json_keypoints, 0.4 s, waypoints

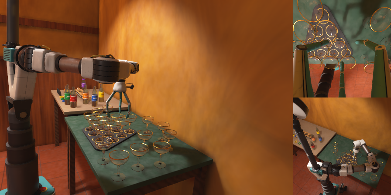R 433 -341 182, -1 1 -100, -73 -68 0, 104, tips 0 -58 199, 51 29 200, -50 29 200. Base. Camera -309 -1207 534, 74 65 -20, 67 -74 7
{"arm": {"points": [434.0, -341.3, 302.1, 478.5, -298.5, 182.1, 388.0, -382.6, 182.1], "thumb": [0.0, -58.1, 199.3], "index": [50.6, 29.4, 199.6], "middle": [-50.2, 28.8, 199.6]}, "base": [0.0, 0.0, 0.000]}

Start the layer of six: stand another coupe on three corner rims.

{"arm": {"points": [600.0, -344.7, 297.9, 645.5, -302.2, 178.1, 554.7, -386.4, 177.8], "thumb": [0.0, -58.3, 199.3], "index": [51.0, 29.5, 199.6], "middle": [-50.3, 28.8, 199.6]}, "base": [0.1, 0.2, 0.000]}
